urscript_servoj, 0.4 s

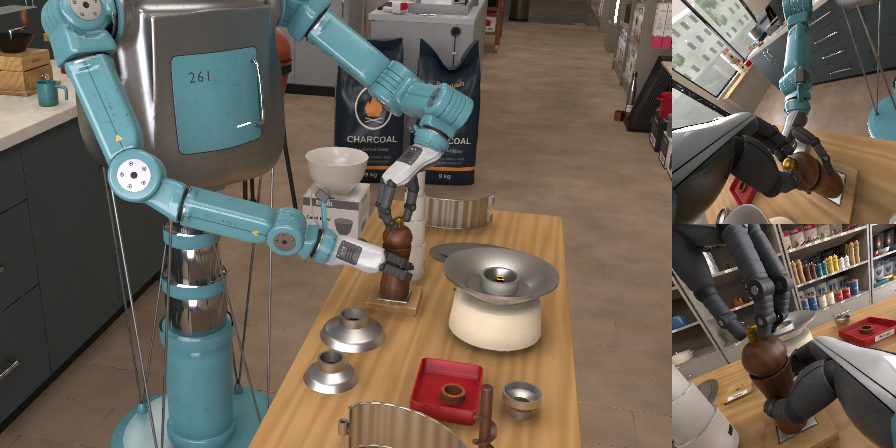R joints 30 1 -55 60 34 -9 58, 492 134 861, 2 87 -49, 100 -1 2, 38, tips 16 21 124, 21 72 125, 4 74 125. L joints 51 28 -45 78 80 -80 -59, 492 135 956, 1 1 -100, 1 100 1, 25, tips 15 -26 124, 24 -66 125, 6 -66 125. Torso joints 398. Base. Camera 1386 -862 1490, -67 63 -38, 68 73 2
servoj([0.5266, 0.0223, -0.9606, 1.0484, 0.6007, -0.1529, 1.0138]) # right
rq_move(155) # right
set_thumb([0.016, 0.021, 0.124]) # right
set_index([0.021, 0.072, 0.125]) # right
set_middle([0.004, 0.074, 0.125]) # right
servoj([0.8848, 0.4861, -0.7801, 1.3651, 1.3918, -1.4004, -1.0367]) # left
rq_move(189) # left
set_thumb([0.015, -0.026, 0.124]) # left
set_index([0.024, -0.066, 0.125]) # left
set_middle([0.006, -0.066, 0.125]) # left
set_torso([0.398])
set_base([0.000, 0.000, 0.0000])

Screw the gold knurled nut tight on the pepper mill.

servoj([0.5262, 0.0226, -0.9599, 1.0494, 0.6008, -0.1533, 1.0143]) # right
rq_move(194) # right
set_thumb([0.017, 0.040, 0.119]) # right
set_index([0.021, 0.061, 0.123]) # right
set_middle([0.005, 0.065, 0.123]) # right
servoj([0.6782, 0.5732, -0.7296, 1.7733, 0.8407, -1.1966, -0.0152]) # left
rq_move(188) # left
